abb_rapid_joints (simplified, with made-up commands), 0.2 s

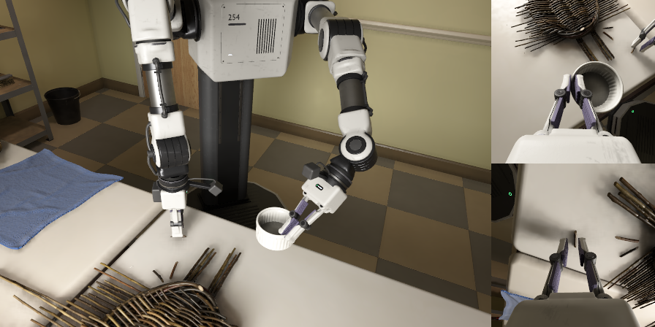R joints 115 13 97 -17 -19 -71, 540 -328 30, 0 0 -100, 96 -27 0, 18. L joints 97 -21 42 65 -45 -100, 715 -127 117, 17 -72 -67, -97 -23 0, 7. Torso joints 631. Camera 1154 -412 628, -77 31 -56, 35 94 4
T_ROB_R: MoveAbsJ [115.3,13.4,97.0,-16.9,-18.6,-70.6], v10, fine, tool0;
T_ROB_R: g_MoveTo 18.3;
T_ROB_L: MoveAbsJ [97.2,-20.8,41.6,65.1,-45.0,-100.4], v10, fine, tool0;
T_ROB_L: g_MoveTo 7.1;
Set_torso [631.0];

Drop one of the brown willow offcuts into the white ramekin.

T_ROB_R: MoveAbsJ [114.3,13.3,96.3,-16.5,-18.2,-71.7], v40, fine, tool0;
T_ROB_L: MoveAbsJ [97.3,-20.8,41.7,65.1,-45.1,-100.4], v10, fine, tool0;
T_ROB_L: g_MoveTo 0.0;
